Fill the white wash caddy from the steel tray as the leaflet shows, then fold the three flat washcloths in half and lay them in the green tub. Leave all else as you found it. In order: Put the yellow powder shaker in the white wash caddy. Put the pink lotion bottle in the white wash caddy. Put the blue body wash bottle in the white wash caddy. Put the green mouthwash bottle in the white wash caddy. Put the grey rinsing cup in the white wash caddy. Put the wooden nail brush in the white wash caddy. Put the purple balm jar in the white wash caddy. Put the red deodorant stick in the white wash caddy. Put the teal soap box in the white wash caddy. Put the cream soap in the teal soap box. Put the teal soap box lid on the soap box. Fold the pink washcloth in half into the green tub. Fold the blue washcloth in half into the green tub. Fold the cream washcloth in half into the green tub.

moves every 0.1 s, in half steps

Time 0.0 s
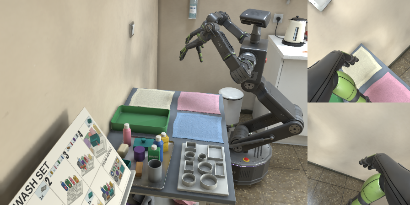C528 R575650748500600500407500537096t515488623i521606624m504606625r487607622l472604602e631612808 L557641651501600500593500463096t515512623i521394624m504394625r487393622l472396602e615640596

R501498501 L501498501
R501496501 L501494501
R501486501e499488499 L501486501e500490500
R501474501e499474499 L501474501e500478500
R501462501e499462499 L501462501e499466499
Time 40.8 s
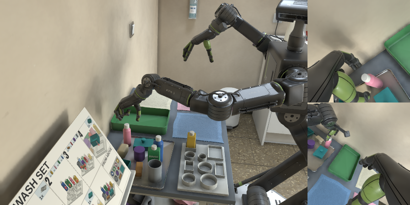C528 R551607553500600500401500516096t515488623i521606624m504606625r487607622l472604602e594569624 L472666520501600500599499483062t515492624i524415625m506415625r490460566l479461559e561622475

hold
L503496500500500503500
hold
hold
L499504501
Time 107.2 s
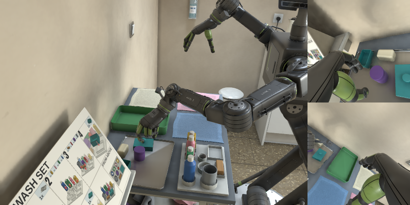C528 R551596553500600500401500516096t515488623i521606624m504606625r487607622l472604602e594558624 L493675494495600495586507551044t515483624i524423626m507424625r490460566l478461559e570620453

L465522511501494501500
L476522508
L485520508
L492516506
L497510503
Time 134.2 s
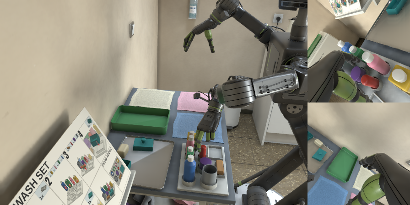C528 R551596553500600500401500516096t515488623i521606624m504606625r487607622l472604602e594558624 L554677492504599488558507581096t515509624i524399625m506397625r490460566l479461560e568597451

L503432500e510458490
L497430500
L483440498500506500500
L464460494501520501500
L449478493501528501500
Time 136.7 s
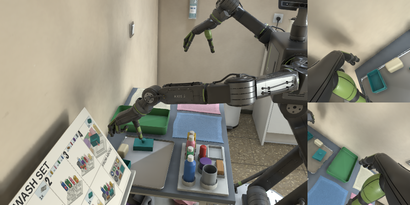C528 R551596553500600500401500516096t515488623i521606624m504606625r487607622l472604602e594558624 L472660478498600499598502480096t515510624i524396625m506396625r490460566l479461560e568597451

L473500497501512501500
L486498501500508500500
hold
hold
hold
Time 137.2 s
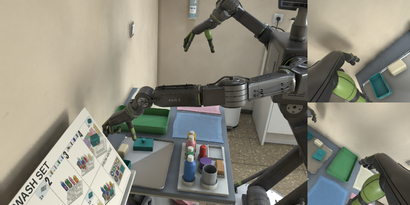C528 R551596553500600500401500516096t515488623i521606624m504606625r487607622l472604602e594558624 L468661478498600500597502474096t515510624i524396625m506396625r490460566l479461560e566600456

hold
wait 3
R503502503 L506500503
R503512503e499518499 L504510501e497512506
R503528503e499534499 L504528501e497530506
R504544501e497546497 L503542503e497546506
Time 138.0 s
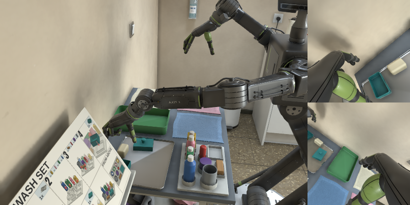C528 R551600553500600500401500516096t515488623i521606624m504606625r487607622l472604602e594562624 L468664478498600500597502474096t515510624i524396625m506396625r490460566l479461560e566603456

R504552501e496548499 L503550503e497552506
R501550501e496548499 L503548503e497550506
R500540503e499544499 L503540503e499546504
R503538503e499544499 L503536503e499544504
R504538501e499544499 L504536501e499544501
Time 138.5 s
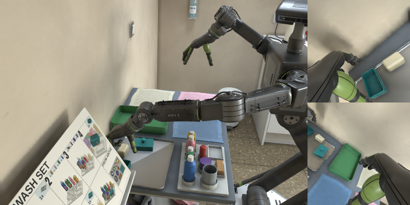C528 R551612553500600500401500516096t515488623i521606624m504606625r487607622l472604602e593574624 L468677478497600500597502474096t515510624i524396625m506396625r490460566l479461560e565615457

R504540501e499544499 L504538501e499544501
R503534503e500540497 L503532500e499542501
R503520503e503530497 L503518503e499530501
hold
hold
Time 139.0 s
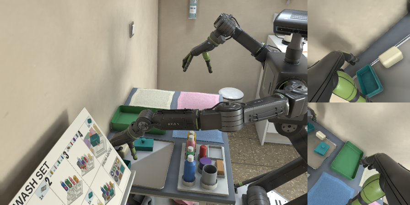C528 R552620553500600500401500516096t515488623i521606624m504606625r487607622l472604602e594582624 L468685478498600500597502474096t515510624i524396625m506396625r490460566l479461560e565624457

hold
R501500501
hold
L501500501
L500504500
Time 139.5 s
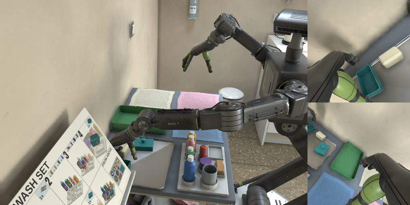C528 R551620553500600500401500516096t515488623i521606624m504606625r487607622l472604602e594582624 L468684478498600500597502474096t515510624i524396625m506396625r490460566l479461560e565624457

L496512502
L493518502501500501500
L493522502
L493526502
L496528502
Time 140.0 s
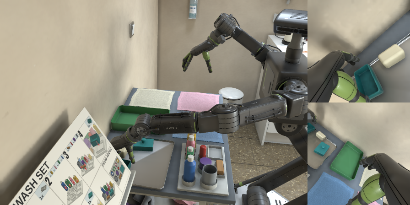C528 R551620553500600500401500516096t515488623i521606624m504606625r487607622l472604602e594582624 L465690478497600501597503474096t515510624i524396625m506396625r490460566l479461560e564629462

L500528503
L503522500
L504516501
L503508503
hold
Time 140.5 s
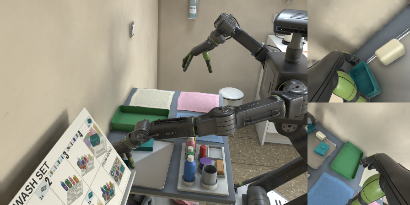C528 R551620553500600500401500516096t515488623i521606624m504606625r487607622l472604602e594582624 L465696478497600501597503474096t515510624i524396625m506396625r490460566l479461560e563633464

hold
hold
Lt500493501i500507501m500505500
hold
Lt500494500i500506500m500505500
Lt500496500i500504500m500505500
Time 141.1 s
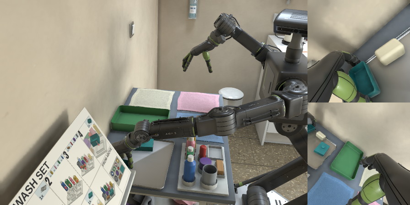C528 R551620553500600500401500516096t515488623i521606624m504606625r487607622l472604602e594582624 L465696478497600501597503474086t515503625i524403626m506401625r490460566l479461560e563633465

Lt500496500i500504500m500505500
Lt500495500i500505500m500505500
Lt500495500m500505500
Lt500501500i500499500m500505500
Lt500495500i500502500m500501500
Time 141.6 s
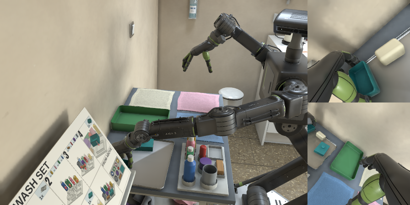C528 R551620553500600500401500516096t515488623i521606624m504606625r487607622l472604602e594582624 L465696478497600501597503474080t515501624i524407625m506407625r490460566l479461560e563633465

Lt500490501i500504501m500502500r500499498l500499498
Lt500485501i500506501m500504500r500500497l501500497
Lt500487501m500506500r500500497l501500497
Li499507500m500507500r500500497l501500497
Lr500500497
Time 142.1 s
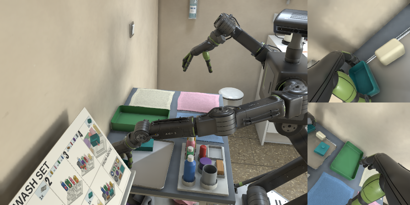C528 R551620553500600500401500516096t515488623i521606624m504606625r487607622l472604602e594582624 L465696478497600501597503474078t515499624i524407626m506407625r490460562l479461556e563633465

Lr500500497l500500498
Lt501487501r500500497l500500498
hold
L504492501r500499497l500499498
L506486503
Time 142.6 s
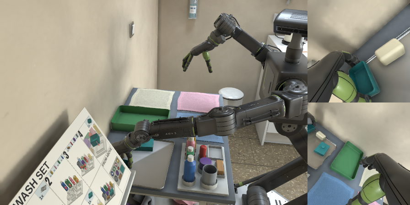C528 R551620553500600500401500516096t515488623i521606624m504606625r487607622l472604602e594582624 L465696478497600501597503474077t515500625i524407625m506407625r491460559l479461553e563633464

L507476501
L508468500r499499499l500499499
L510456501
L513448501
L519444504500504500500r500498499l500499499e512462473
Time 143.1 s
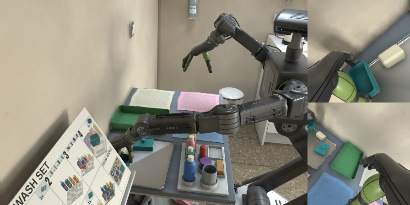C528 R551620553500600500401500516096t515488623i521606624m504606625r487607622l472604602e594582624 L466687478497600501597503474077t515500625i524407625m506407625r490458556l478459551e565627459

L531446507499510501500
L547452514499516501500
L563460517500522500500
L572466520501528499500
L573468521501530499500
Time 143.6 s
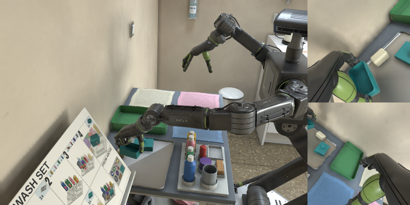C528 R552620553500600500401500516096t515488623i521606624m504606625r487607622l472604602e594582624 L479676481497600501591504459077t515500625i524407625m506407625r490457556l478458551e573618444

L573470524500530500500e534482458
L572468526500530500500e531484463
L573468524499528499500
L573468521500528497500
L572468523501530499500
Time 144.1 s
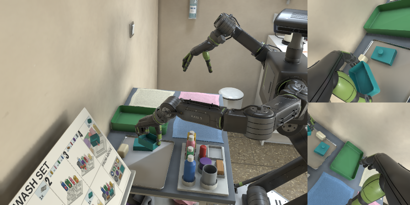C528 R551620553500600500401500516096t515488623i521606624m504606625r487607622l472604602e594582624 L498669487497600501577503436077t515500625i524407625m506407625r490457556l478458551e582615433

L572468523501530499500
L572470523500530500500
L572470523500530500500
L574474523500530500500
L574480520500530497500e525498482
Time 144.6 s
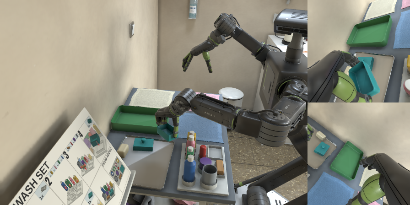C528 R551620553500600500401500516096t515488623i521606624m504606625r487607622l472604602e594582624 L517662493497600502556503418077t515500625i524407625m506407625r490457556l478458551e590616426

L577488517500530497500e523500484
L578494515501532499500t499487501i500507501e528502482
L577500514500532500500
L577500514499532499500
L578498515500532497500
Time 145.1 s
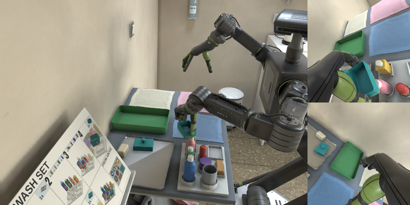C528 R551620553500600500401500516096t515488623i521606624m504606625r487607622l472604602e594582624 L537661496499600503530503405077t514500625i524407626m506407625r490457556l478458551e597616422

L578500515501532499500
L577500514500532500500
L577500514499534499500t501487500
L574502514500532497500
L571506514501532499500
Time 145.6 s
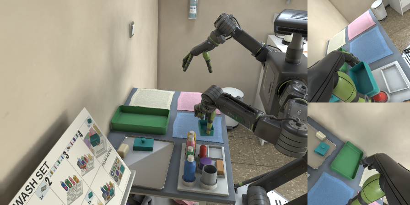C528 R551620553500600500401500516096t515488623i521606624m504606625r487607622l472604602e594582624 L557661500501600503500503400077t514500624i524407626m506407625r490457556l478458551e602618419

L564518510501526499500
L550538508500514500500
L534554507500506500500
L523564505
L516564504501500499500t502487501e506508500
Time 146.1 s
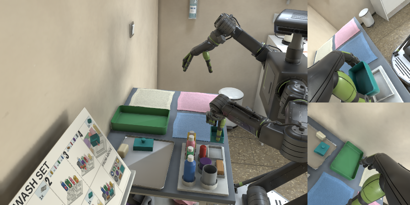C528 R552620553500600500401500516096t515488623i521606624m504606625r487607622l472604602e594582624 L569673502501600503487503401077t514500624i524407626m506407625r490457556l478458551e606622417

L511558502e501504501
L506550503
L503542503
L503532503
L501522501
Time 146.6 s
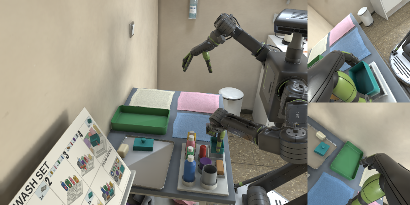C528 R551620553500600500401500516096t515488623i521606624m504606625r487607622l472604602e594582624 L571687502502600504487504401077t516500624i524407626m506407625r490457556l478458551e605623417

L501514501
hold
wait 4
L501498501
hold
hold
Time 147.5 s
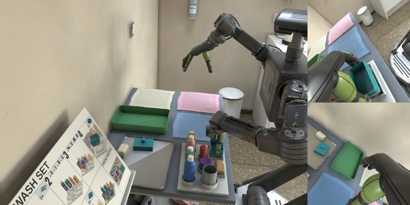C528 R551620553500600500401500516096t515488623i521606624m504606625r487607622l472604602e594582624 L570689502502600504487504401077t516500624i524407626m506407625r490457556l478458551e604624418

L499500501501502499500
L497502500501504499500
L499506501t499487501
L501510501
L503512503
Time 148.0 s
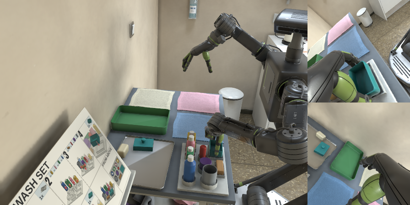C528 R551620553500600500401500516096t515488623i521606624m504606625r487607622l472604602e594582624 L570690502503600504486505401077t515500625i524407626m506407625r490457556l478458551e603624418

L503512503
L501508501
L501504501503500500500
L503502500
L503500500500500500500
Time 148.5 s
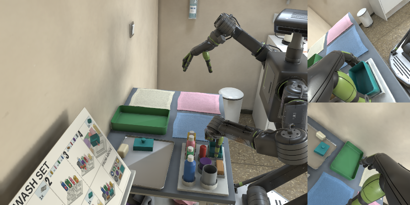C528 R551620553500600500401500516096t515488623i521606624m504606625r487607622l472604602e594582624 L570693502503600505486506401077t515500625i524407626m506407625r490457556l478458551e603625418

hold
hold
Lt501493500i500503500m500503500
Lt500499500i500499500m500500501
Lt500502500i500498500m500498500
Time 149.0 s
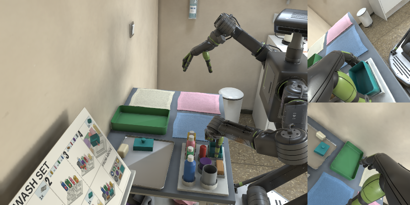C528 R551620553500600500401500516096t515488623i521606624m504606625r487607622l472604602e594582624 L570693502503600505486505401080t515500624i524406625m506406626r490457556l478458551e603625418

Lt500504500i500496500m500496499
Lt500507500i500496501m500493500r500501502l500501501
Li500495500m500494500r500504504l501503503
Lr500501505l500501504
Lr500501503l500501503
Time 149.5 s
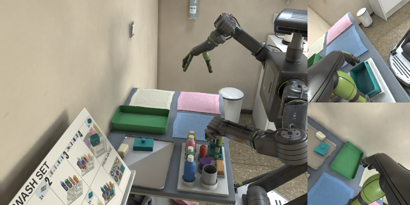C528 R551620553500600500401500516096t515488623i521606624m504606625r487607622l472604602e594582624 L570693502503600505486505401094t515508624i524400626m506399625r490459560l478460554e603625418

Lr500499505l501501505
hold
Ll501500504
Lr500500502
Ll500500501
L501492501r500501501
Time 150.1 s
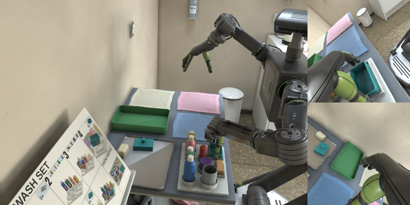C528 R551620553500600500401500516096t515488623i521606624m504606625r487607622l472604602e594582624 L570693502503600505486505401094t515508624i524399625m506398625r490459565l479461560e603625418

L501484501
L501472501
L503460500
L503448500
L501438501
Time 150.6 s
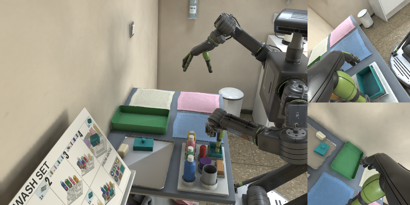C528 R551620553500600500401500516096t515488623i521606624m504606625r487607622l472604602e594582624 L570683502503600505486506401094t515508624i524399625m506398625r490460566l479461560e605624417

L497432503499498501500
L489430503497492500500
L479432502499486499500
L466438504500480500500
L455452505499474501500
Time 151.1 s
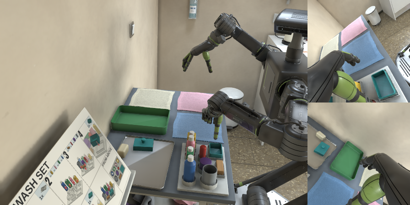C528 R551620553500600500401500516096t515488623i521606624m504606625r487607622l472604602e594582624 L563666502502600505498505400094t515508624i524399625m506398625r490460566l479461560e605620417

L446472502499470501500e486482509
L442486501499468499500e485484508
L438494500497468500500
L438498500497468500500
L435498500499468501500i500499500
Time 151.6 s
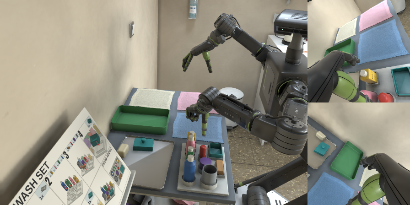C528 R551620553500600500401500516096t515488623i521606624m504606625r487607622l472604602e594582624 L547663502501600503527503404094t515508624i524399625m506398625r490460566l479461560e600617420

L435498500499468501500
L438498500499468501500
L438498500499468501500
L438498500497468503500
L435498500496468502500
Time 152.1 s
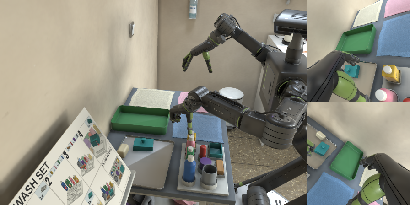C528 R551620553500600500401500516096t515488623i521606624m504606625r487607622l472604602e594582624 L529664501500600502554501416094t515508624i524398625m506398625r490460566l479461560e593616425

L435500500497468500500
L434506501499468501500e468488525
L432512503500470503500e464490530
L429516503500474503500e464492532
L428520504500474500500e459502538
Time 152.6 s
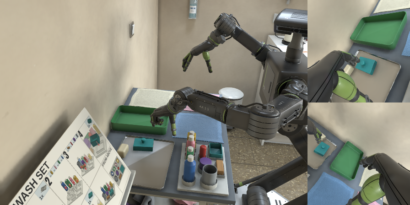C528 R551620553500600500401500516096t515488623i521606624m504606625r487607622l472604602e594582624 L509667501500600501575501434094t515508624i524398625m506398625r490460566l479461560e583613432

L428518504500472500500e459502541
L429518506499472501500
L428520504499474501500
L428520504500474503500
L428520504500474503500
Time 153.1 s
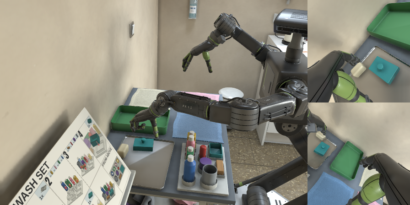C528 R551620553500600500401500516096t515488623i521606624m504606625r487607622l472604602e594582624 L489673502499600501589501455094t515508624i524398625m506398625r490460566l479461560e573615445

L428520504499474501500
L431520504499474501500e460512567
L436520504499474501500e466512566
L446520502499480501500e470520562
L458522502e478524553
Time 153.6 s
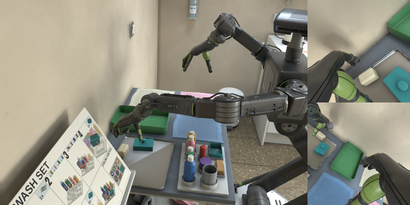C528 R551620553500600500401500516096t515488623i521606624m504606625r487607622l472604602e594582624 L472679502499600500597500474094t515508624i524398625m506398625r490460566l479461560e564618461

L469524501
L480520501
L490510502501498501500
L499502501
hold
hold
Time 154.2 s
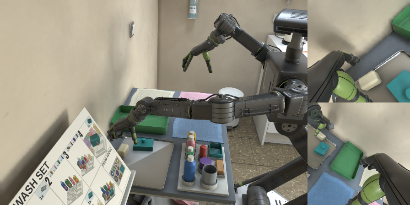C528 R552620553500600500401500516096t515488623i521606624m504606625r487607622l472604602e594582624 L468683502499600500597501475094t515508624i524398625m506398625r490460566l479461560e561623468

hold
L501502501t500494500i500506500m500506500
L500506503499500501500t500488500i500512500m500512500
L499510501t500489500i500511500m500512500
L499514501t500490500i500510500m500512500
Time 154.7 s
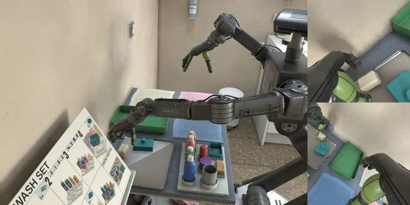C528 R551620553500600500401500516096t515488623i521606624m504606625r487607622l472604602e594582624 L467685502498600500597502475071t515496625i524410626m506411625r490460566l479461560e561624469

L497518503t500499500i499500500m500501500
L497518503t500495500i499502500m500502500r500500499l500500499
L500518503t500497500i500503500m500505500r500500501l501500500
L501520501i500503500m500505500r500500501
L501518501t500497500i500504500m500504500l500500501
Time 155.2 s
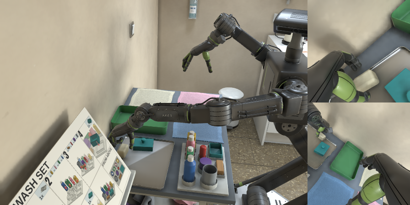C528 R551620553500600500401500516096t515488623i521606624m504606625r487607622l472604602e594582624 L466691502498600499597501475060t515491625i523415626m506417626r490460566l479461560e560628472

L504516501t500497500i500504500
L504512501t500501500i500499500
L504506501t500497500i500501500m500503500r500500499l500500499
L503502503t500498500i500502500m501500500
Lt500497500m500502500
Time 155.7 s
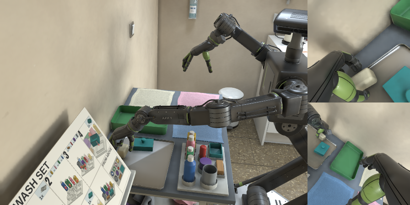C528 R551620553500600500401500516096t515488623i521606624m504606625r487607622l472604602e594582624 L466694502498600499597501475054t515488625i523418626m506419626r490460566l478461559e560630473

Lt500501500i500499500m500499500
Lt500500499i500500499r500500501l500500501
hold
Li500501500
L504496501
hold
Lt500500501
L504496501
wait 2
Lt500495500i500505500m500505500
hold
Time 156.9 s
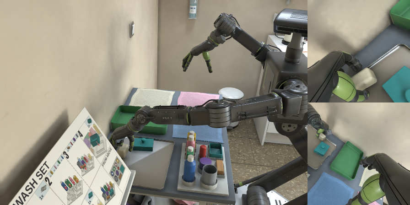C528 R551620553500600500401500516096t515488623i521606624m504606625r487607622l472604602e594582624 L466694502498600499597501475052t515487625i523420626m506420626r490460566l478461560e560630472

Li500505500m500505500
Lt500496500i500505500m500505500
Lt500496500i500505500m500505500
Lt500496500i500505500m500506500
Lt500495500i500505500m500506500
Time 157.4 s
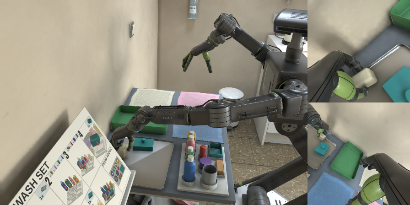C528 R551620553500600500401500516096t515488623i521606624m504606625r487607622l472604602e594582624 L466694502498600499597502475036t515480625i523428626m506429626r490460566l478461560e560630472

Lt500495500i500505500m500506500
Lt500500499i500503500m500501500
Lt500494498i500502499m500502498r500500499l501500499
Lt500488498i500504499m500504498r500500497l501500497
Lt501484497i499505499m500506498
Lt501486497r500500497l501500497
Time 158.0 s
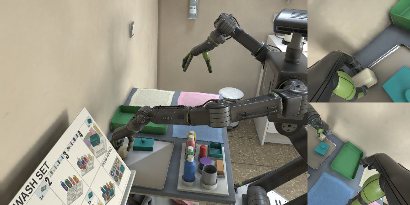C528 R551620553500600500401500516096t515488623i521606624m504606625r487607622l472604602e594582624 L466694502498600499597501475032t515478624i524431626m506431625r490460564l479461558e560630472

Li499507498m500508498r500500497l501499497
Lr500500497
Lr500500497l500500498
Lm500507498r500500497l500500498
L504492501
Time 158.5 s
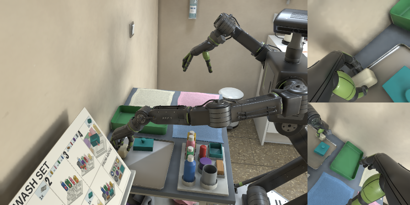C528 R551620553500600500401500516096t515488623i521606624m504606625r487607622l472604602e594582624 L466694502498600499597501475031t515478624i523432625m506432625r491460560l479460554e560630472

L504486501r500499497l500499498
L506476500
L507468501
L508460500r499499499l500499499
L511454502
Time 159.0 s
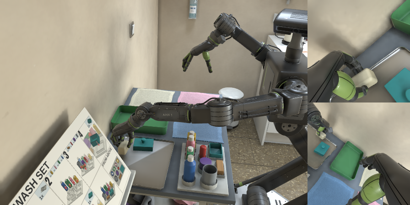C528 R551620553500600500401500516096t515488623i521606624m504606625r487607622l472604602e594582624 L467689502498600499597501475031t515478624i523432625m507432626r490459557l479459552e561626470

Re499502499 L518448501e506464479
L531452502500498500500r500498499
L545456504
L561466508500498500500
L570470507499496499500
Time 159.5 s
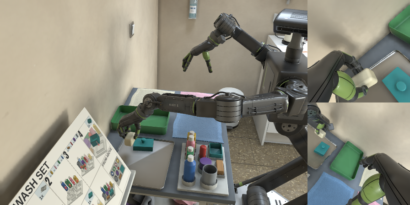C528 R551620553500600500401500516096t515488623i521606624m504606625r487607622l472604602e594582624 L476678503498600500597502477031t515478624i523432625m507432626r490457556l478459551e565616459

L570472507499496499500
L570474507e525470461
L571474509500498500500
L571474509500496500500
L570474507
